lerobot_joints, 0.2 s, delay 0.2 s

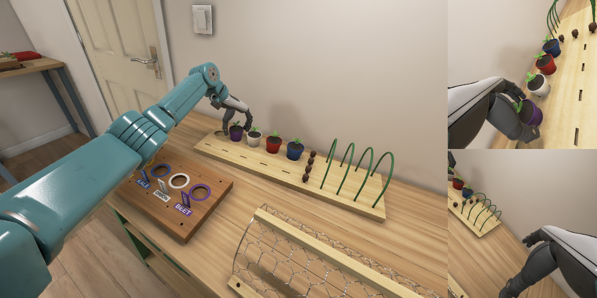R joints 89 54 -27 118 70 -115 43, 502 -308 239, 0 0 -100, 100 0 0, 96, tips 15 -12 123, 21 106 124, 4 106 125. L joints 91 20 -35 35 62 -74 -37, 746 269 59, 0 0 -100, -79 61 0, 65, tips 15 -7 124, 24 -87 125, 6 -87 126. Torso joints 174. Base. Head 27 37. Camera 206 40 419, 70 37 -61, 46 -89 0
{"right_j1.pos": 88.5, "right_j2.pos": 54.1, "right_j3.pos": -27.3, "right_j4.pos": 117.6, "right_j5.pos": 70.0, "right_j6.pos": -115.2, "right_j7.pos": 42.5, "right_grip.pos": 100, "right_thumb_x.pos": 15.0, "right_thumb_y.pos": -12.0, "right_thumb_z.pos": 123.1, "right_index_x.pos": 21.2, "right_index_y.pos": 105.6, "right_index_z.pos": 124.2, "right_middle_x.pos": 4.0, "right_middle_y.pos": 106.3, "right_middle_z.pos": 125.3, "left_j1.pos": 91.4, "left_j2.pos": 20.5, "left_j3.pos": -34.7, "left_j4.pos": 34.5, "left_j5.pos": 61.9, "left_j6.pos": -74.5, "left_j7.pos": -36.9, "left_grip.pos": 67, "left_thumb_x.pos": 15.0, "left_thumb_y.pos": -6.8, "left_thumb_z.pos": 124.1, "left_index_x.pos": 24.0, "left_index_y.pos": -86.5, "left_index_z.pos": 125.4, "left_middle_x.pos": 6.2, "left_middle_y.pos": -86.6, "left_middle_z.pos": 125.6, "t1.pos": 173.9, "forward.pos": 0.0, "left.pos": 0.0, "turn_left.pos": 0.0, "pan.pos": 27.4, "tilt.pos": 37.4}

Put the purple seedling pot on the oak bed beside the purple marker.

{"right_j1.pos": 88.5, "right_j2.pos": 54.1, "right_j3.pos": -27.3, "right_j4.pos": 117.6, "right_j5.pos": 70.0, "right_j6.pos": -115.2, "right_j7.pos": 42.5, "right_grip.pos": 100, "right_thumb_x.pos": 15.0, "right_thumb_y.pos": -12.0, "right_thumb_z.pos": 123.1, "right_index_x.pos": 21.2, "right_index_y.pos": 105.6, "right_index_z.pos": 124.3, "right_middle_x.pos": 4.0, "right_middle_y.pos": 106.3, "right_middle_z.pos": 125.3, "left_j1.pos": 91.1, "left_j2.pos": 20.4, "left_j3.pos": -34.6, "left_j4.pos": 34.5, "left_j5.pos": 61.8, "left_j6.pos": -74.1, "left_j7.pos": -37.1, "left_grip.pos": 61, "left_thumb_x.pos": 15.0, "left_thumb_y.pos": -12.8, "left_thumb_z.pos": 124.1, "left_index_x.pos": 24.0, "left_index_y.pos": -81.5, "left_index_z.pos": 125.5, "left_middle_x.pos": 6.2, "left_middle_y.pos": -81.6, "left_middle_z.pos": 125.6, "t1.pos": 174.0, "forward.pos": 0.0, "left.pos": 0.0, "turn_left.pos": 0.0, "pan.pos": 27.3, "tilt.pos": 37.5}
